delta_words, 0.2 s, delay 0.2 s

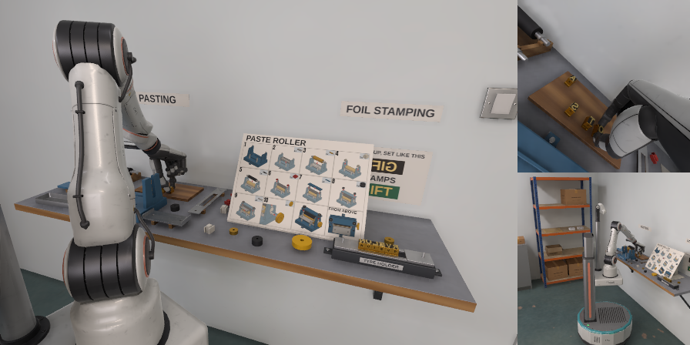R -336 412 1011, 13 99 3, 24 -6 97, 3, tips 21 48 176, 22 82 178, 9 62 98, -14 57 86, -30 57 78. Base. Camera 452, 1 33 95, 100 -2 0

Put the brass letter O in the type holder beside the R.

R right 1 up 7 tipaway 0 close 3t502514496i502487495m500500494r500502494l500502495 B500500500
